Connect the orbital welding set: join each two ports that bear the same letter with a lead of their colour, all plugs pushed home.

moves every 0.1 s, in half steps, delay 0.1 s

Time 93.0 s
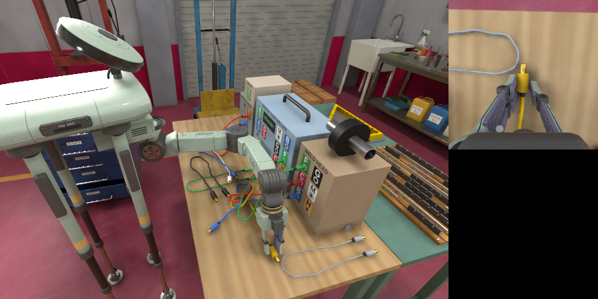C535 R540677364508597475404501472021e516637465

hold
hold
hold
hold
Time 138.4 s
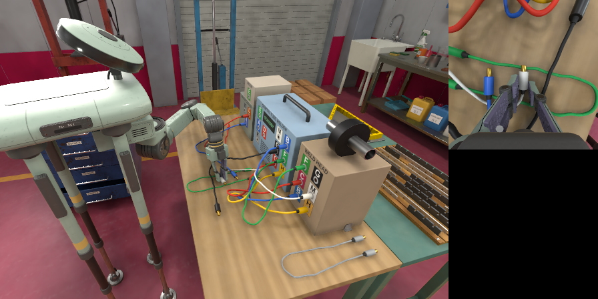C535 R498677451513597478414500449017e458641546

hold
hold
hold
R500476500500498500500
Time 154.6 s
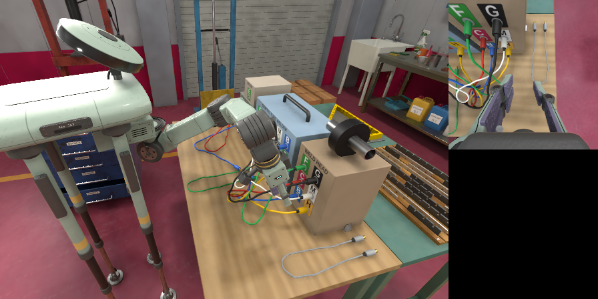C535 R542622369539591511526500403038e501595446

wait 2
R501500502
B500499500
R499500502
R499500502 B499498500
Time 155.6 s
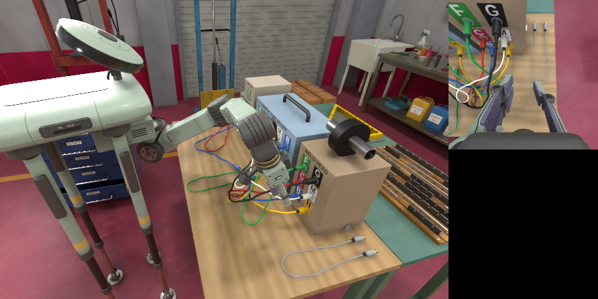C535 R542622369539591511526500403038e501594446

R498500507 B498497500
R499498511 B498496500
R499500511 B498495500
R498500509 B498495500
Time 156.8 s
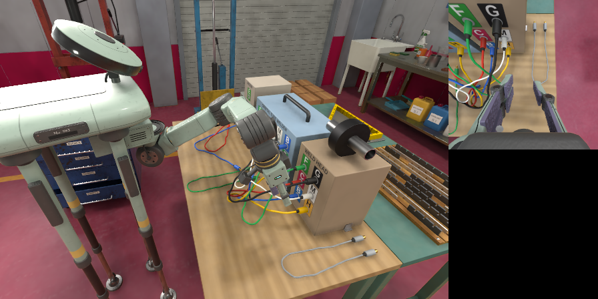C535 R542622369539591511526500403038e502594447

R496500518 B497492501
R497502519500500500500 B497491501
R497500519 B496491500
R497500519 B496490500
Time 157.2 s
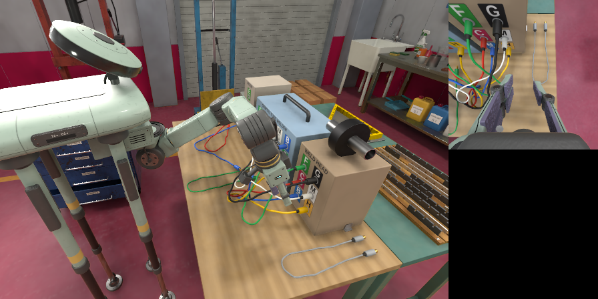C535 R542622369539591510526500403038e503593448

R497500519 B496490500
R498500523 B496490500
R498500523 B496490500
R495500522 B496490500
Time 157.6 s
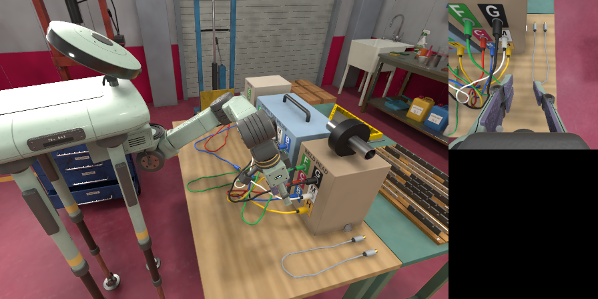C535 R542622369539591510526500403038e503593448

R495500522 B496489500
R498500523 B495489500
R497500526 B495488500
R497500526 B495488500
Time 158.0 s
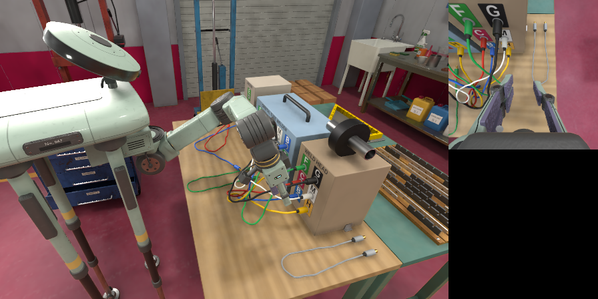C535 R542622369539591510526500403038e504593448

R497500526 B495488500
R497500528 B495487501
R495500528 B495487501
R495500528 B495487500
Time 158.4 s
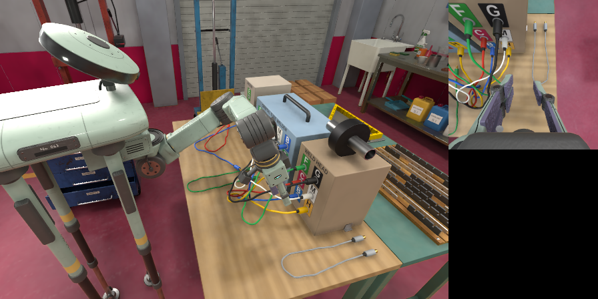C535 R542622370539591510526500403038e504593448

R498500530 B495487500
R495500528 B495486500
R495500528 B494486500
R496500530 B494486500
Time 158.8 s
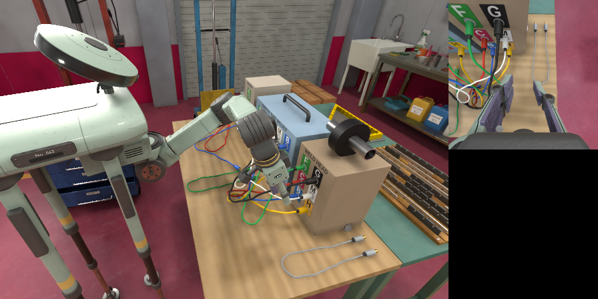C535 R542622369539591510526500403038e503593448

R496500532 B494486500
R496500532 B494485500
R496502532 B494485500
R494500533 B494485501
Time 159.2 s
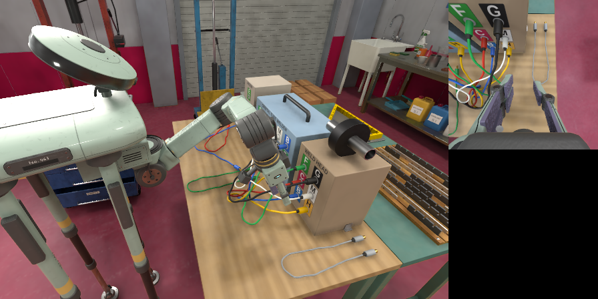C535 R542622370539591510526500403038e503594448

R494500533 B494485500
R495500535 B494484500
R496500530 B494484500
R497500534 B494484501
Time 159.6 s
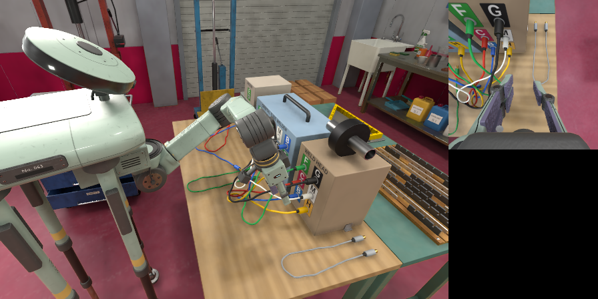C535 R541622370539591510526500403038e502595447

R495500535 B494484500
R495500535 B494484500
R495500535e493512529 B493484500
R495500535 B493484500
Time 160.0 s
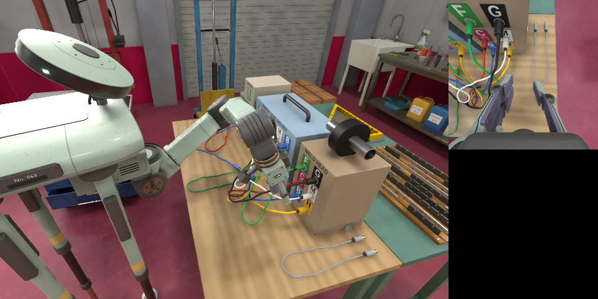C535 R542622370539591511526500403038e501597447

R495500536 B493484500
R495500536 B493483501
R495500535 B494483501
R493500537 B494483500
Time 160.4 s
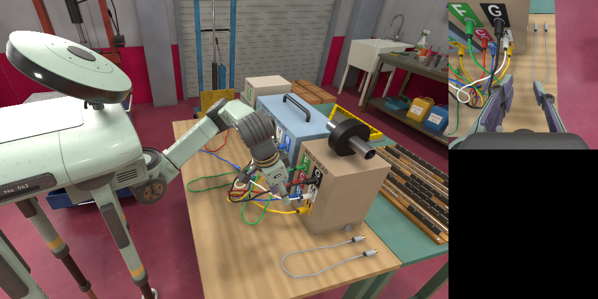C535 R541622370539591510526500403038e499599446

R495500535 B493483500
R495500535 B493483500
R493500537 B493483500
R496500538 B493483500
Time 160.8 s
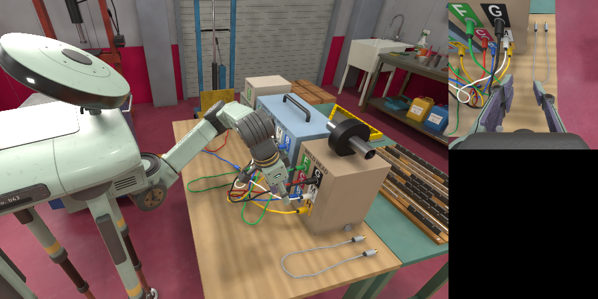C535 R541622370539591511526500403038e497601444

R496500538 B493483500
R495500535 B493483500
R493500537 B493482500
R493500537 B493482501
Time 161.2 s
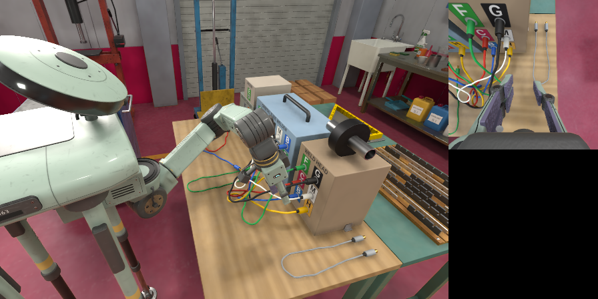C535 R541622370539591510526500403038e494604443

R493500537 B493483501
R496500538 B493483500
R496500538 B493483500
R495500536 B493482500
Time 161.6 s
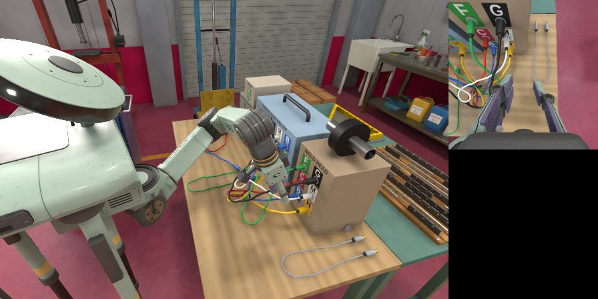C535 R541622371539591510526500403038e491606441

R493500537 B493483500
R494500539 B493482500
R495500536 B493483500
R495500536 B493483501
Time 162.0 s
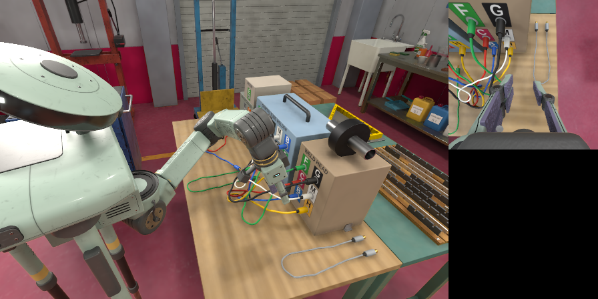C535 R541622371539591511526500404038e488609438

R493500537e485520521 B493483501
R493500537 B493482500
R495500535 B494483500
R495500536 B493483500
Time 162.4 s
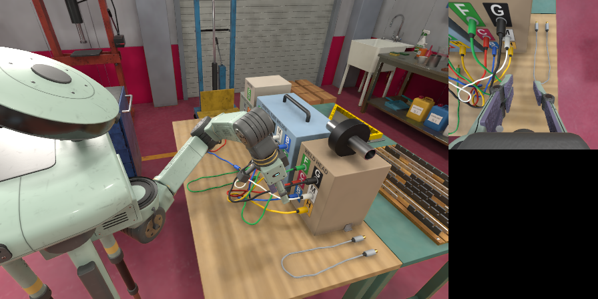C535 R541622371539591511526500404038e485613434

R495500536 B493483500
R495500536 B493483500
R495500535 B494483500
R495500535 B494484500
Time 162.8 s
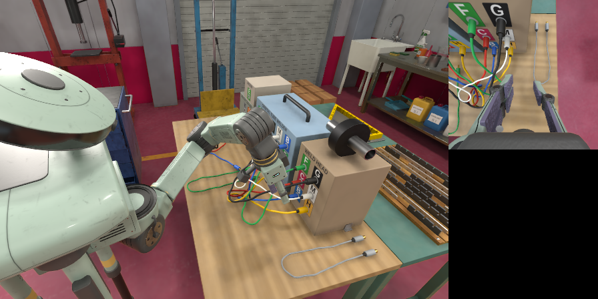C535 R541622371539591511526500404038e482616431

R495500535 B494484500
R495500535 B493484501
R495500535 B493484501
R495500535 B493484500
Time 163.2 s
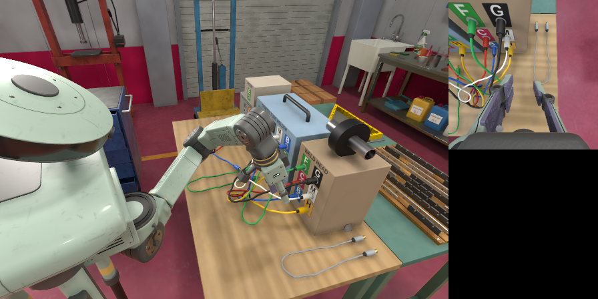C535 R541622371539591511527500404038e478619427

R494500533 B494484500
R494502533e473508514 B494484500
R494500533e472504512 B494485500
R494500533 B494485500
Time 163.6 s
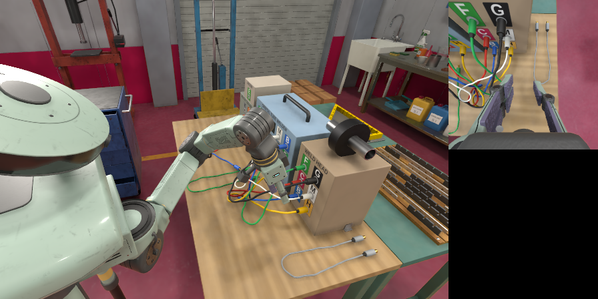C535 R541622371539591511527500404038e474621422

R496498532 B494485500
R496500532 B494485500
R496500530 B494486500
R496500530 B495486501
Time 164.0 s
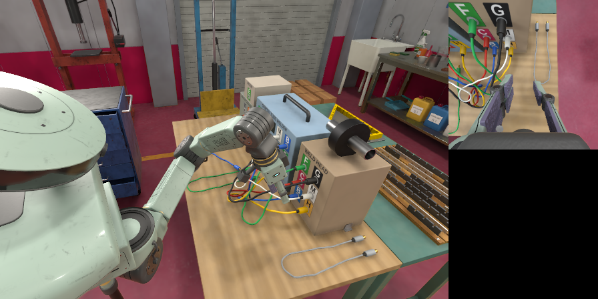C535 R541622371539591511526500404038e471623418

R496500530 B495486501
R495500528e477504508 B495487500
R495500528e475504509 B494487500
R495500528 B494487500
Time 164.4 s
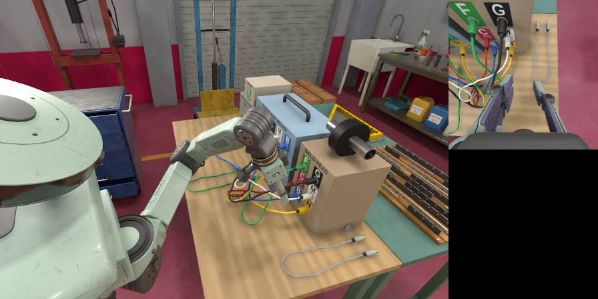C535 R541622371539591511527500404038e468624414

R495502528 B495487500
R497500528 B495487500
R497500526 B495487500
R495500526 B495488500
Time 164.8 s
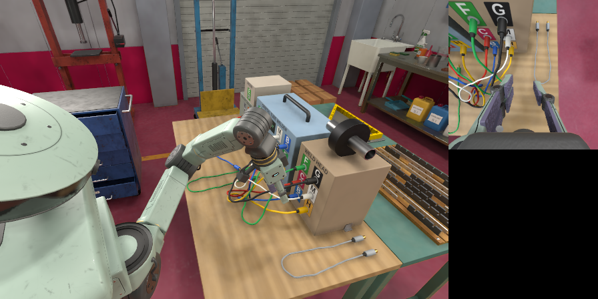C535 R541622371539591511527500404038e465626409

R494500524 B495488500
R496500524 B496489500
R498500523 B496489500
R498500523 B496489500
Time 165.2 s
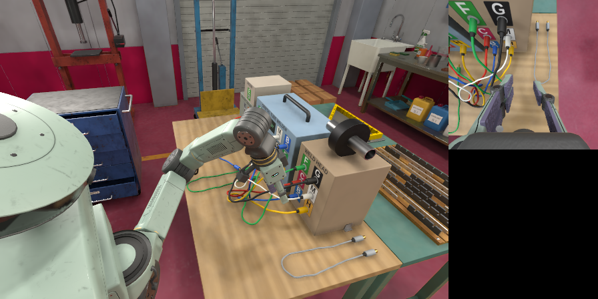C535 R540622371539591511527500404038e464627405

R496500524 B495489501
R495500522 B496490501
R497500519 B496491500
R497500519 B496491500
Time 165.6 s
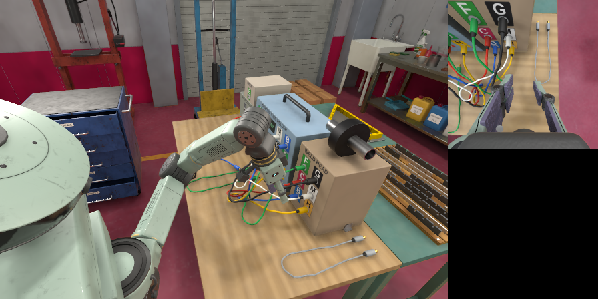C535 R540622372539591511527500404038e462628401

R497500519 B496491500
R496498518 B497491500
R498500517 B497492500
R498500517 B497492500
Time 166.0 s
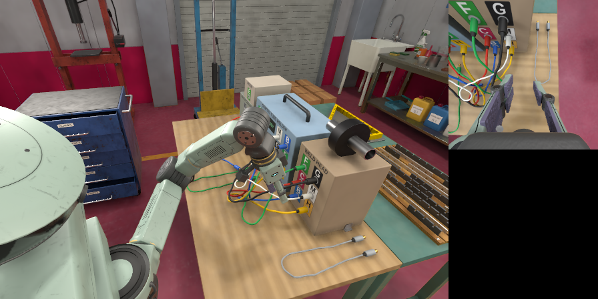C535 R540622371539591511527500404038e461629397

R496500518 B497492500
R498500515 B497493500
R498502515 B497493500
R497500513 B497494500
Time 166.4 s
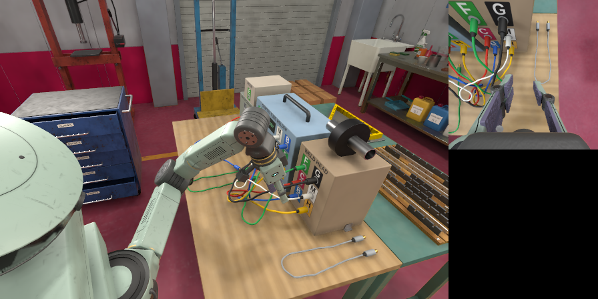C535 R540622372539591511527500404038e460630394

R497500513 B498494500
R499500513 B498494500
R499500513 B498494500
R498500509 B498495500
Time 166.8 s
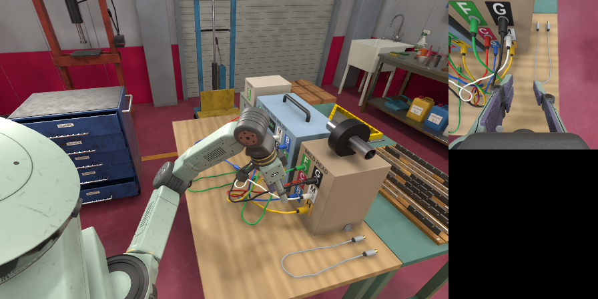C535 R540622372539591511527500404038e459630392

R498500509 B498496500
R498500509 B498496500
R498500507 B499496500
R499500504 B499497500
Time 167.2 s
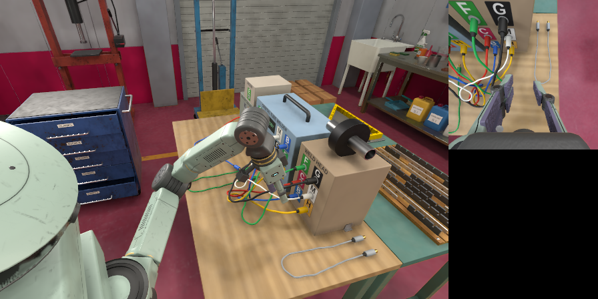C535 R540622372539591511527500404038e459631390

R500500506 B499498500
R500500508 B499498500
B499498500
R501500502 B499498500
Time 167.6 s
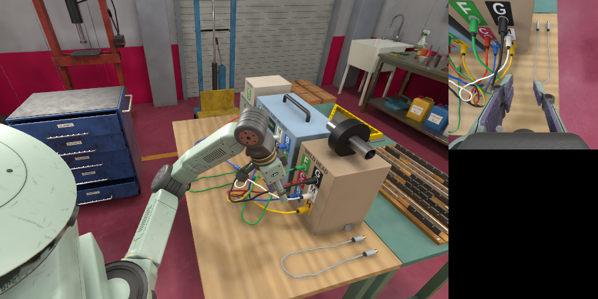C535 R540622372539591511527500404038e458631389

R499500502
R499500502
hold
hold
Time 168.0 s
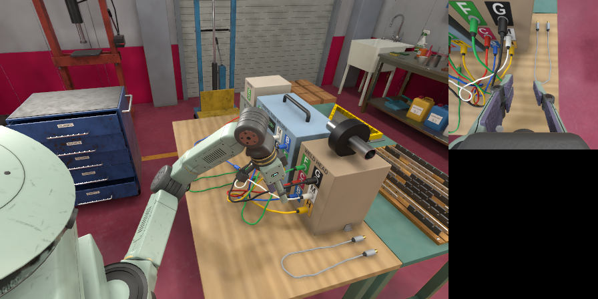C535 R540622372539591511527500404038e458631389

hold
R517508485501500502496e501484498
R533516470e503470495
R554526455499502504500e506448490
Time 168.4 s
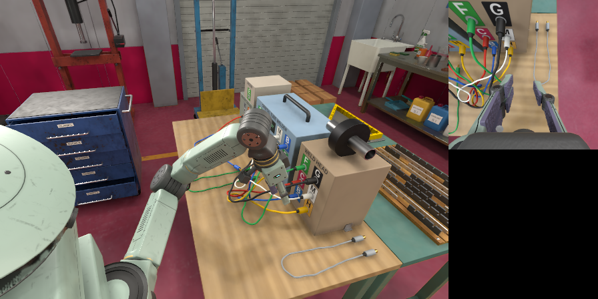C535 R543624369538592511527501404034e459628389

R568532445497502505500e510428483
R576536436497500505500e523424477
R579538433497500505500e550446476
R583542440497502505500
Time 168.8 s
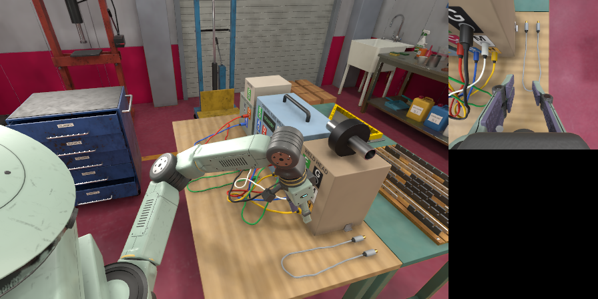C535 R558631357534593510526500404034e464614384

R590548451497502505500
R595554466499502504500
R595554483499500504500
R596560501499500504500
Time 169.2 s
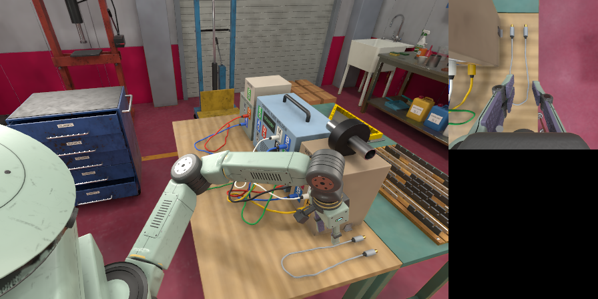C535 R577641350530595508526500403034e482615379

R593560515499500502500
R591562523499500502500
R592562525499500502500
R592564525499500502500
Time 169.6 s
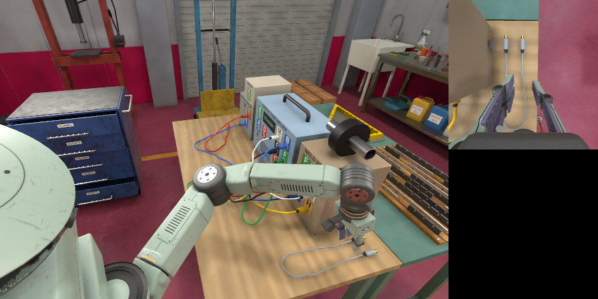C535 R596654354527596507526500403034e497620374

R589562524501500502500
R578560521
R569556519502500499500
R551548513
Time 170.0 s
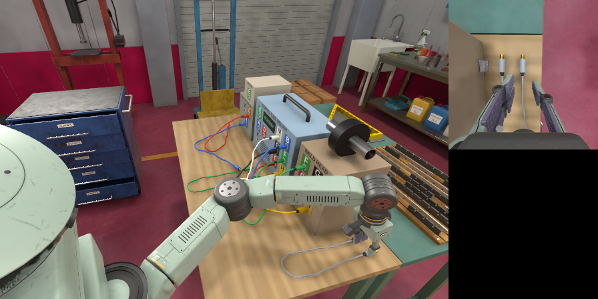C535 R613666358525597507526500403034e510626365

R534534510
R518520506
hold
hold
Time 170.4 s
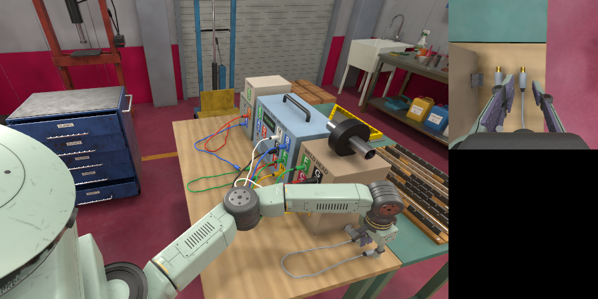C535 R617671359525597507526500403034e513628362

hold
hold
R500514500
R501528502498498501500
R501534502
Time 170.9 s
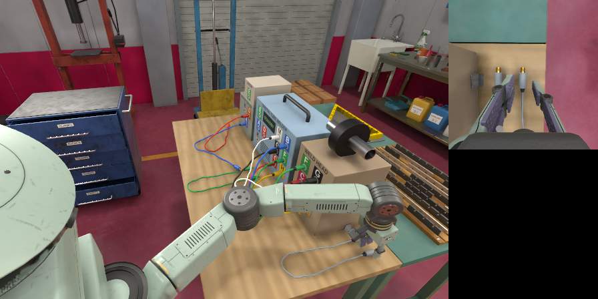C535 R617673359525596507526500403034e513630362

R501528502
R500518500
hold
hold
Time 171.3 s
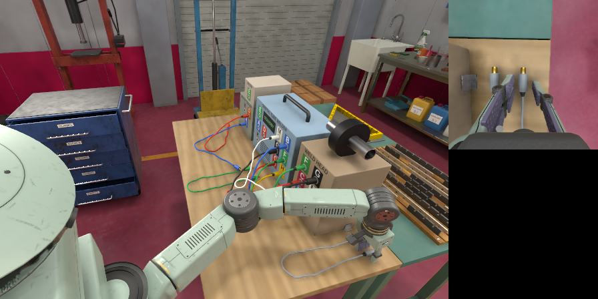C535 R617677360525597507527500404034e513631363

R500504500500500500465
hold
hold
hold
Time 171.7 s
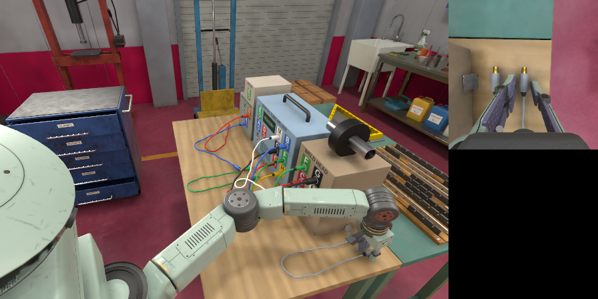C535 R617677360525597507527500404021e513631363

hold
hold
hold
hold
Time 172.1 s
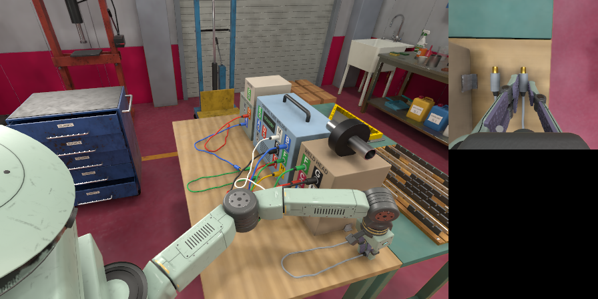C535 R617677360525597507527500404016e513631363

hold
hold
R501480498
R497456497
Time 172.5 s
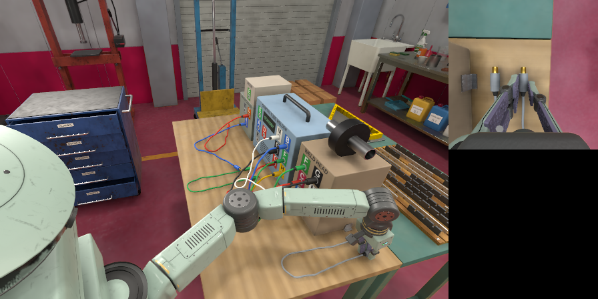C535 R617676360525597507527500404016e513631363

R484426494
R466414490501500498500
R448406483501502496500
R432408477501502496500e445462535
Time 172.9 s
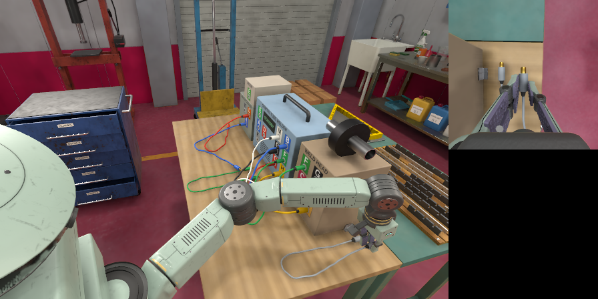C535 R611660358527596508526500404016e508623366

R424406473500500494500
R424408473501500496500
R425408475501504496500
R424408473502506493500
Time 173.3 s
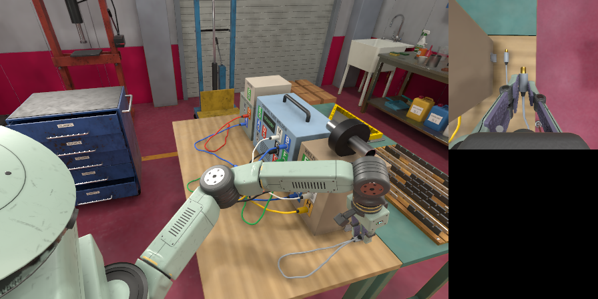C535 R596641352532594509525500403016e495614372

R423410475502508491500
R423408475501510489500
R423406475501512487500
R425408475500514485500
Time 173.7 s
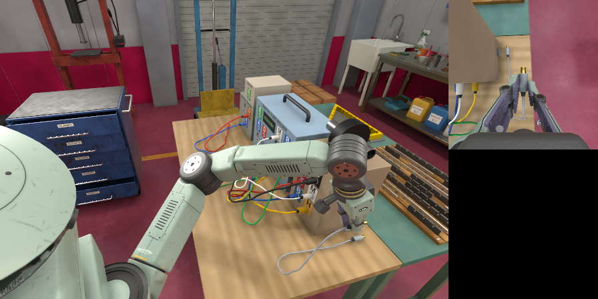C535 R580621347540591508519500402016e482607376

R425410476502516485500
R423408477502518483500e448488514
R421408476502520483500
R421410476500520484500
